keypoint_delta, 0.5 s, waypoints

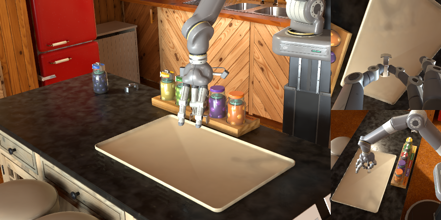R 86 647 1551, 0 100 0, -38 0 -92, 8, tips 0 -17 175, 30 97 176, 0 14 177, -30 95 176. Base. Camera 816, -2 38 92, 100 5 0

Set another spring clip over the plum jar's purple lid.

R547457643501499490497499510t500516493i500500500m500474487r500499500 B500500500
